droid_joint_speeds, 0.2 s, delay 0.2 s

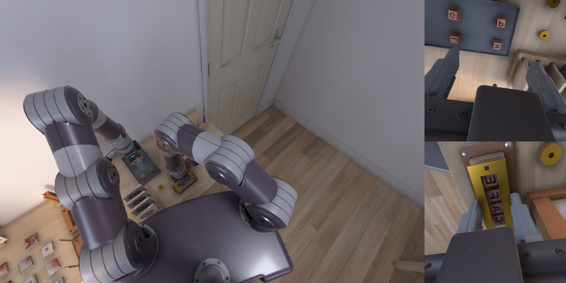R joints -41 55 27 91 -12 8 -61, 334 43 53, 1 -3 -100, 91 42 0, 41. L joints 6 58 -15 117 0 19 -71, 452 232 172, 0 0 -100, -90 -43 0, 94. Torso joints 841. Base. Camera 10 -17 902, 51 -15 -85, -28 -96 0

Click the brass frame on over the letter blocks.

[0.00, 0.07, 0.01, -0.06, -0.02, -0.01, 0.01, 0.68, 0.00, 0.00, 0.00, 0.00, 0.00, 0.00, 0.00, 0.00, 0.000, 0.000, 0.000, 0.00]
